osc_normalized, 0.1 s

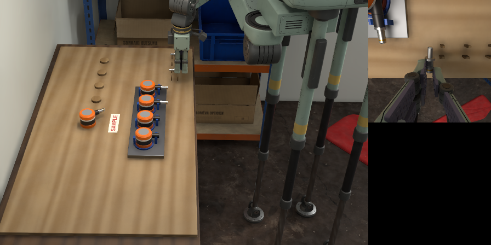R 482 -94 883, 0 -1 -100, -19 -98 1, 9. Base. Camera 808 1553 1932, -16 -78 -61, -98 19 2

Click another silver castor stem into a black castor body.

[0.033, 0.133, 0.004, 0.000, 0.000, 0.000, 0.99, 0.000, 0.000, 0.000]
